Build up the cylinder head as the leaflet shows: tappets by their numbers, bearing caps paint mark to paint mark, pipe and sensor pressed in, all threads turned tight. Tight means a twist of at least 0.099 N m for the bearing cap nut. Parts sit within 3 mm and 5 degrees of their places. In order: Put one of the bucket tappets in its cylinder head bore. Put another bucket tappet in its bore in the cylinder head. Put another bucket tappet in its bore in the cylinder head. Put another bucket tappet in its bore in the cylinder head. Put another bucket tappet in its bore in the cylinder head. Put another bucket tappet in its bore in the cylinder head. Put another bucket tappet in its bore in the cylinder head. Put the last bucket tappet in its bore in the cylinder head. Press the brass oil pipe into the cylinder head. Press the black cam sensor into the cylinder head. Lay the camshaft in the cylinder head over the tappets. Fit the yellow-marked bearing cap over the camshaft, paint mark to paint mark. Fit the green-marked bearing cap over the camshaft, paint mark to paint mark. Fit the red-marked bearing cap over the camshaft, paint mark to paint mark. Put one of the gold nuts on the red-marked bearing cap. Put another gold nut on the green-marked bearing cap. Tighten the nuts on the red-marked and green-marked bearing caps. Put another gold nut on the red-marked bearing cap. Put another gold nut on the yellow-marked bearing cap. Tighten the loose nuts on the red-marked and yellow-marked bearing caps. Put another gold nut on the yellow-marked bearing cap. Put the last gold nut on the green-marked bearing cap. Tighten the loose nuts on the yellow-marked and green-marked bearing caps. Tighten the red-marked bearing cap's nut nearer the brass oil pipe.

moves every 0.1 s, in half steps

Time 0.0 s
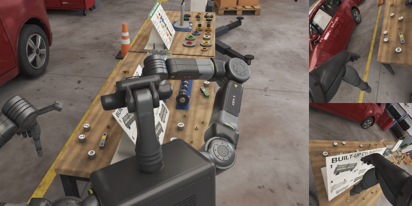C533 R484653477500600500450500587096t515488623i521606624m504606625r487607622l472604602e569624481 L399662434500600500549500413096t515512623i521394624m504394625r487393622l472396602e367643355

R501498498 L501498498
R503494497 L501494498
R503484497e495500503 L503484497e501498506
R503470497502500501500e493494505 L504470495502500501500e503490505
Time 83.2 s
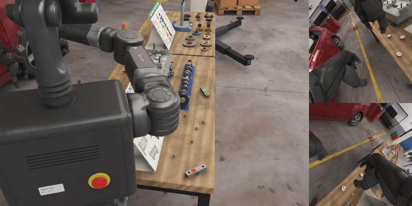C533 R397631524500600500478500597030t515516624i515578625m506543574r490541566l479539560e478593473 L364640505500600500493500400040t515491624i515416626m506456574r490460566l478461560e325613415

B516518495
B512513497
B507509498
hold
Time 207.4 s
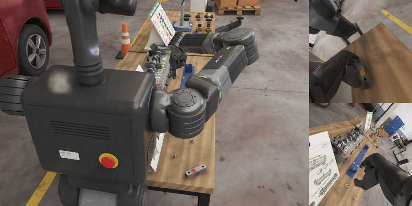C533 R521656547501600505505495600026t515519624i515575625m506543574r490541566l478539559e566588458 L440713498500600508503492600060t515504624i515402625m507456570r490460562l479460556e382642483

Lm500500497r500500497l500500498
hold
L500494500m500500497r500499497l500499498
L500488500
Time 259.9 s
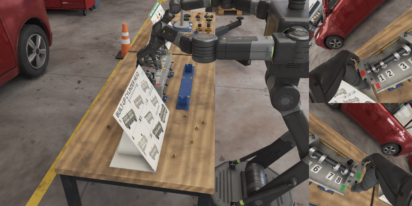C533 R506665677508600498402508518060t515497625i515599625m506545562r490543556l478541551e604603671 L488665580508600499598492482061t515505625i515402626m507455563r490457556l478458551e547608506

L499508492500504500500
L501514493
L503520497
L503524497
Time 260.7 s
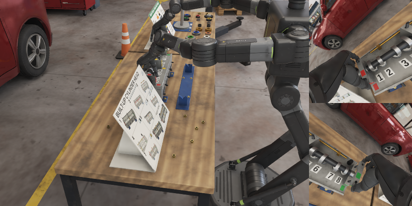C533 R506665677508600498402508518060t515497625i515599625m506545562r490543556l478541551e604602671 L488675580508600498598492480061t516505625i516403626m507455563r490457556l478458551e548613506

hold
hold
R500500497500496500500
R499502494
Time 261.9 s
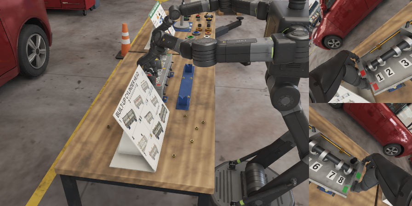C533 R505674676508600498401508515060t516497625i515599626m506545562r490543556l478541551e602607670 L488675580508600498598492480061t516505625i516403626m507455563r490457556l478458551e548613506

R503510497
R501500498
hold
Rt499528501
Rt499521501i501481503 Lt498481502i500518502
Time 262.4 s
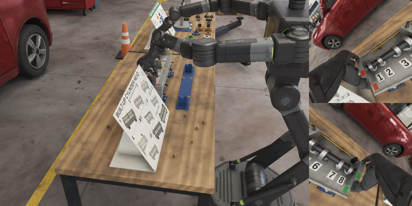C533 R505675676508600498401508515060t516496625i515599626m506545562r490543556l478541551e602608670 L488675580508600498598492480061t516505625i516403626m507455563r490457556l478458551e548613506

Rt499507501i500494501 Lt500494501i500506501
Rt500499500i500501500 L501500496500498500500t500501500i500499500
Rt500499500 Lt500501500i500499500
Rt500499501i500501500 L503498497502502501500t499501500i500499500
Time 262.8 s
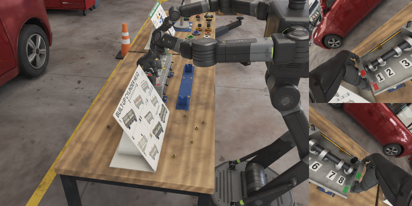C533 R505675676508600499401508515065t516494624i515602625m506545562r490543556l478541551e602608670 L488675579508600498598491481065t516508624i516400626m507455563r490457556l478458551e548613507

Rt500499501i500501500 Lt500501500i500499500
R503492497t500495499i500503499m500500502r500499501l500499501 L501492498t500502499i500496499m500501502r500501501l500501501
R503480497t499495499i500504499m500499506r500499502l500499504 L503480500t499503499i499496499m500501505r500500503l500500503
R503464497m500498507r500498506l500499503 L503464500t499503499i499496498m500502507r500501504l501502505
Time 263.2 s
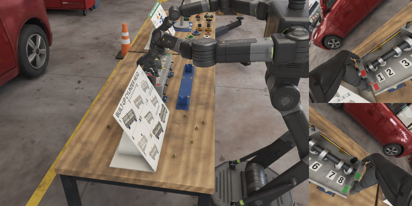C533 R505674676508600499401508515070t516489624i515604624m506544565r490542557l478541553e602607670 L488674579508600499598492480069t516510624i516396624m507456565r490457557l478459552e547613506

R503452497m500499507r500499504l501499506 L503452497i499498499m500501507l500501503
R504446495m500500506r500497504 L503446497i500499500m500500506r500503504l501502504
R504452495r500498503l501499504 L503454497r500502504
R501462498r500499503e498482499 L501464498r500501505l501501503
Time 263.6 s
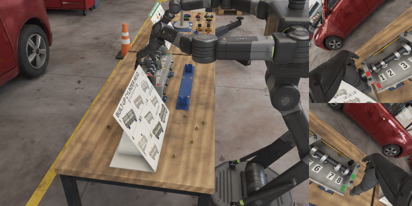C533 R505664676508600499401508515072t515488623i515606623m506543573r490539563l479539558e603603671 L488664579508600499598492480071t515512623i515394624m507457573r490460563l479461558e547608505

R501480498 L503482497r500500502
Rr500501502 Lr500500502l500500501
Lm500500501
L501496498
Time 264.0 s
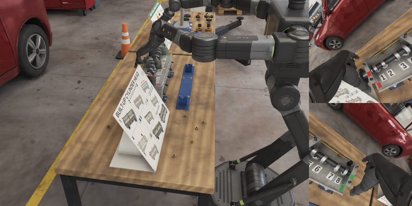C533 R505662676508600499401508515072t515488623i515606623m506543574r490540565l479539559e603602671 L488662579508600499598492480071t515512623i515394624m507457574r490460566l479461559e547607505

hold
Rr500500501
L503498497
hold
R501496496
hold
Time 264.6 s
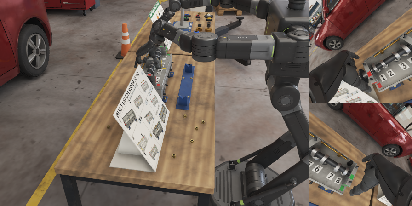C533 R505662676508600498401508515072t515488623i515606623m506543574r490540566l479539559e603602671 L488662579508600499598492480071t515512623i515394624m507457574r490460566l479461559e547607505

hold
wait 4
R510492478t500510502i500491502 L513482487500502500500t500492501i500503501
R519490454502498501500t500515502i500485502 L526472474499506502500t500486501i500509501
R529494426502496501500t500516501i500484501 L546482452500510503500t500485501i500511502e494484431
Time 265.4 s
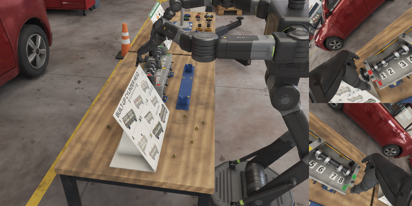C533 R507661672508600499401508514059t515496624i515597625m506543574r490540566l479539559e605601672 L490659577507600498597493478061t515504624i515399625m507457574r490460566l479461559e546605500

R535504405499496502500t500512500i500488500 L566504435502512501500t500488500i500512500
R537512396499496502500t499511500i500489500 L573520425502512501500t500487500i500512500
R537518396500496500500i500489500 L572532427502512501500t500488500i500511500
R538518399500494500500t500506500i500495500e498500499 L571540431502512501500t500493500i500512500
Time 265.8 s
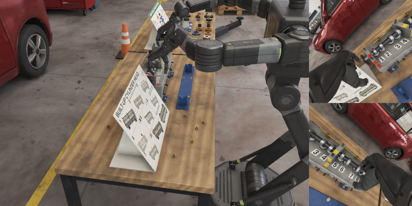C533 R514664651506600499401506512036t515511625i515581625m506543574r490540566l479539559e609600674 L504662563505600499595495470037t515488624i515415625m507457574r490460566l479461559e547606479

R538520399i500496500e493498497 L571544431500512500500t500496500i500505500e520516418
R538520399499496502500t500503500e488502493 L571544431499512502500i500505500e524518422
R539520398500496503500t500503500e480506489 L571544431502512501500t500498500i500503500e530520421
R538522399502496501500i500496500e474510484 L568548432502510501500t501490499i501511499m500500497r500499498l500499498e533524427
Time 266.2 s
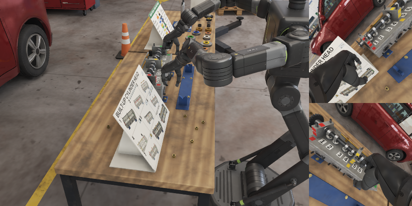C533 R522668630505600500400505508031t515515625i515577625m506543574r490540566l479539559e607600673 L519672549503600499592497461029t515484624i515423625m507457574r490460566l479461559e553610461

R538522399500494500500t501510499i501489499m500500498r500501498l500501498e468512479 L567550433500510500500t500498500i500503500m499500500r499500500l501500500e537522429
R536522398t500501500i500501500m500500501r500501500l500500501e463514475 L567550433500512500500t499502500i499498500r500500501l500500501e541522433
R538522399499496502500i500504500l500500501e459516472 L566552435502512501500r500500501e547522432
R538522399499496502500r500500501e457518468 L564556436502510501500
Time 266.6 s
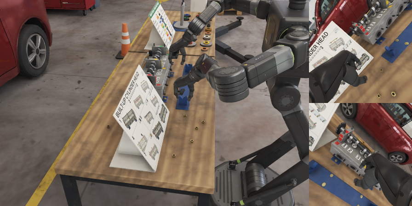C533 R529674608504600500400504505026t515518624i515575625m506543574r490541566l479539560e599603668 L533683535502600499589498454027t515482624i515424625m506457574r490460566l478461560e562615446

R538522402500496500500e450520457 L563560441502510501500t500501500i500499500
R538522399500494500500e448520453 L560566445500510503500
R535522402500494503500e447524445 L550566453500510503500
R532520415 L534556468500508500500
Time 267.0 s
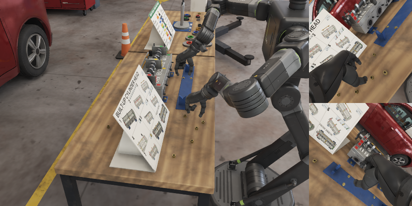C533 R537679587503600500400503501028t515517624i515577625m506543575r490541566l479539560e588608658 L545697523500600500585500448028t515483624i515423625m506457574r490460566l478461560e572621436

R527516432500498500500 L518542484
R522512451500498500500 L507522495500502500500
R516508464499498502500 L502506501
R509504482
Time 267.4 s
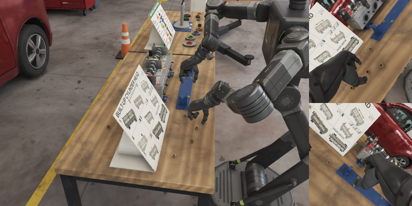C533 R541682575502600500400502500028t515517624i515577625m506543575r490541566l479539560e582612650 L547703521500600500584500446028t515483624i515423625m506457574r490460566l478461560e574623435

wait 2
R503498503
L502498501
R502498501 L502498504
L501498506
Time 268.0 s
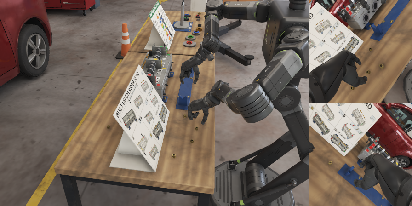C533 R542682574502600500400502500028t515517624i515577625m506543575r490541566l479539560e582613650 L547703521500600500584500446028t515483624i515423625m506457574r490460566l478461560e574624435

hold
hold
hold
L504510501500502500500t500495500i500504500
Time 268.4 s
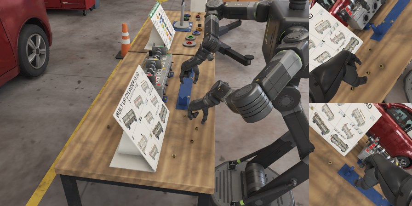C533 R542682574502600500400502500028t515517624i515577625m506543575r490541566l479539560e582613650 L547704521500600500584500446028t515483624i515423625m506457574r490460566l478461560e574624435

L504522498500504500500i500505500
L504528498500506500500t500495500i500505500
L503526500t500496500i500505500
L503524500t500496500i500505500
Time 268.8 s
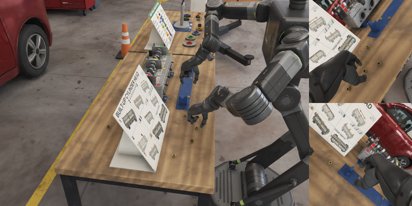C533 R542682574502600500400502500028t515517624i515577625m506543575r490541566l479539560e582613650 L548710521500600500582500443019t515477624i515429625m506457574r490460566l478461560e574626436

L502522501t500496500i500505500
L502520501t500496500i500505500
L502514501t500496500i500505500
L503508500t500496500i500505500
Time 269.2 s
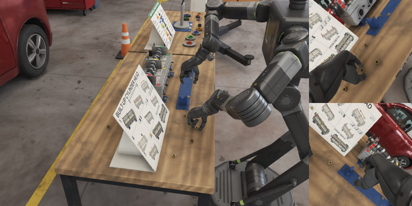C533 R542682574502600500400502500028t515517624i515577625m506543575r490541566l479539560e582613650 L548714521500600500582500443012t515473624i516434626m506457574r490460566l478461560e574629437

L502502501499502502500t500496500i500505500
Lt500496500i500506500
L503500500t500496500i500506500
Lt500495500i501507500
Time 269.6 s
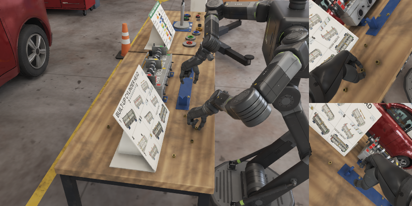C533 R542682574502600500400502500028t515517624i515577625m506543575r490541566l479539560e582613650 L547714521500600500582500442004t515468625i516440626m506457574r490460566l478461560e574629437

Lt500495500i501507500
Lt500499500i501506499
Lt500495498i501509497m501500499r500500499l501500499
Lt501489496i502513495m501500497r500500497l501500497
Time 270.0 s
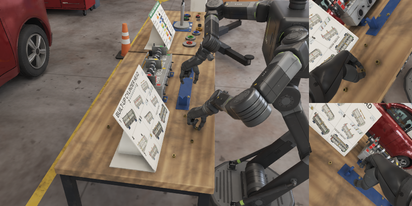C533 R542682574502600500400502500028t515517624i515577625m506543575r490541566l479539560e582613650 L547714521500600500582500442002t515467625i516444626m506457574r490460565l479461559e574629437

L503500500t502484494i503515494
L503496500m500500497r500500497l501500497
R504500498 L503490500t501484495i502516494m500500497r500500497l501499497
R508504483 L501472496m500500497
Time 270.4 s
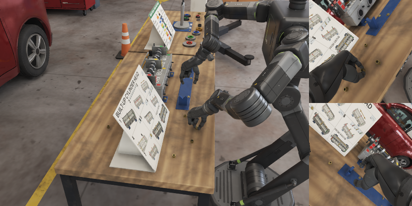C533 R542682574502600500400502500028t515517624i515577625m506543575r490541566l479539560e582613650 L548713521500600500582500442001t515466624i516444626m507456570r490460561l479460555e574629436

R516512464500498500500e481510469 L500452487t502485496m500500497r500500497l500500498e505466481
R524522442500496500500e472520449 L495440462m500500497l500500498e523448462
R529530426502496501500e469530436 L489432437m500500497r500499497l500500498e545438444
R532532415500496503500e471538425 L487432420e563436438
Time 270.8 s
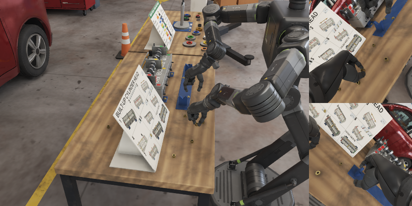C533 R547688560502600500400502497028t515517624i515577625m506543575r490541566l479539560e577617640 L546700511500600500582500442001t515466625i516444626m507456566r490459558l479460553e580619429

R535534415e474542420 L487434417t503485495m500500497l500499499
R534536417499496502500e480542420 L487438420r499499498l500499499
R531538420499496502500e486542419 L489442424
R530540424499496502500e492540421 L491454441m500499499r500499499l500499499
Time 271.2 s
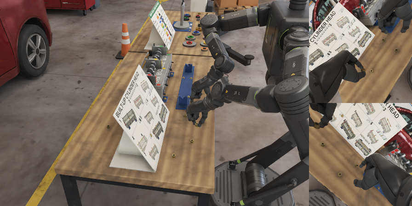C533 R553696542501600500400501495028t515517624i515577625m506543575r490541566l479539560e572626622 L543687493500600500582500443001t516466624i516443626m507456564r490458556l479459551e596608417

R528538430500496503500 L493468461
R520534452 L497484482500500500500
R513526472499498502500 L498494496
R506514489
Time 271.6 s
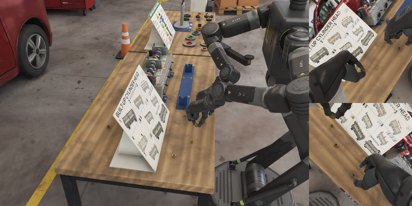C533 R557703533500600500400500493028t515517624i515577625m506543575r490541566l479539560e572633611 L542684489500600500582501442001t516466624i516443626m507455563r490458556l478458551e603607415

hold
hold
hold
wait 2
R500498503
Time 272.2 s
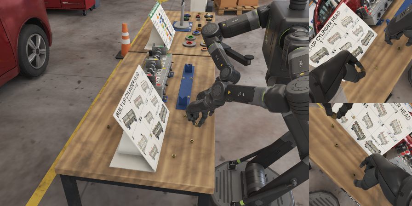C533 R557703532500600500400500493028t515517624i515577625m506543575r490541566l479539560e572633610 L542685490500600500582500442001t516466624i516443626m507455563r490458556l478458551e602607415

R499500507
hold
hold
hold
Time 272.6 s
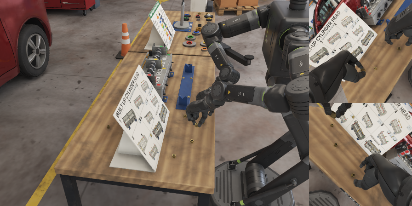C533 R557703533500600500400500493028t515517624i515577625m506543575r490541566l479539560e573633611 L542685490500600500582500442001t516466624i516443626m507455563r490458556l478458551e602607415

R502510501t500506500i500496500
R500522503500502500500i500495500
R499526504t500506500i500495500
R499526502500502500500t500505500i500495500
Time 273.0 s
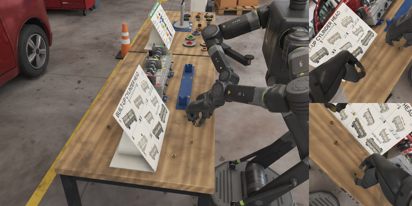C533 R557708533500600500400500494020t515523625i515572625m506543575r490541566l479539560e573636611 L542685490500600500582500442001t516466624i516443626m507455563r490458556l478458551e602607415

R500524503t500504500i500495500
R502522501t500504500i500495500
R502520501t500505500i500495500e513524500
R502516501t500505500i500495500e514528501
